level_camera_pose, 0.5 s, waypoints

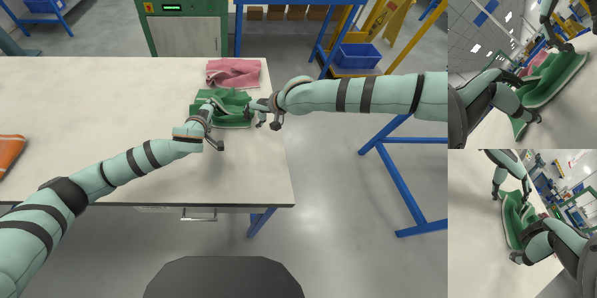R 96 465 421, -6 100 6, -70 -9 71, 30, tips 13 18 104, 18 60 105, 3 60 105. L -44 468 437, 9 86 49, -16 50 -85, 70, tips 12 2 105, 18 -80 105, 4 -80 106. Base. Head 0 46. Camera 1307, 0 83 56, 100 0 0
R524616355494600506430491571030t500500500i500500500m500500500 L489617359509586549484550415070t500500500i500500500m500500500 B500500500 E500500

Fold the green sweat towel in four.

R524622357493600506426491567030 L489619363509587549485550415070 E500499
